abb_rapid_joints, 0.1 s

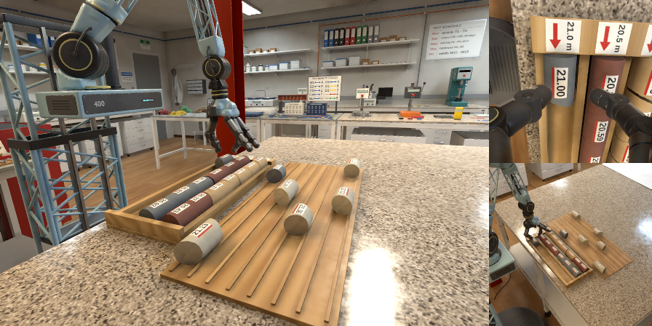R joints -39 33 -9 137 21 8 11, 454 221 92, 7 0 -100, 100 -1 7, 43, tips 0 -34 176, 30 110 169, 0 33 178, -30 110 169. Torso joints 673. Base. Camera 931 -635 301, -41 87 -27, 91 42 -3
MoveAbsJ [-38.6,32.5,-9.1,136.6,20.6,8.2,11.2], vmax, fine, tool0;
g_MoveTo 43.5;
Set_thumb [0.0,-33.8,175.7];
Set_index [30.3,110.0,168.9];
Set_middle [0.0,33.0,178.2];
Set_ring [-30.3,110.0,168.9];
Set_torso [672.7];
Set_base [0.0,0.0,0.0];

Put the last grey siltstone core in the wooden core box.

MoveAbsJ [-35.9,32.8,-11.0,131.9,18.5,12.9,9.3], vmax, fine, tool0;
g_MoveTo 44.1;
Set_thumb [0.0,-34.1,175.8];
Set_index [30.3,119.7,161.2];
Set_middle [0.0,32.2,178.1];
Set_ring [-30.3,121.2,160.5];
